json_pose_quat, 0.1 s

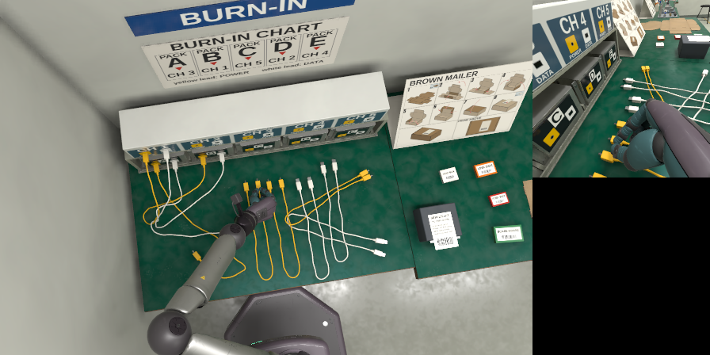R 602 6 98, 64 5 -77, 0 -100 -7, 0, tips 15 38 124, 17 51 125, 6 44 74, -10 40 66, -21 39 60. Base. Camera 363 34 1581, 18 -4 -98, -17 -99 0
{"arm": {"position": [0.602, 0.006, 0.098], "rotation": [0.032, -0.940, 0.011, -0.339], "gripper": 0.000, "thumb": [0.015, 0.038, 0.124], "index": [0.017, 0.051, 0.125], "middle": [0.006, 0.044, 0.074], "ring": [-0.010, 0.040, 0.066], "little": [-0.021, 0.039, 0.060]}, "base": [0.000, 0.000, 0.000]}

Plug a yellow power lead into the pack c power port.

{"arm": {"position": [0.608, 0.007, 0.074], "rotation": [0.003, -0.938, -0.003, -0.346], "thumb": [0.015, 0.043, 0.124], "middle": [0.006, 0.044, 0.075], "little": [-0.021, 0.039, 0.059]}}
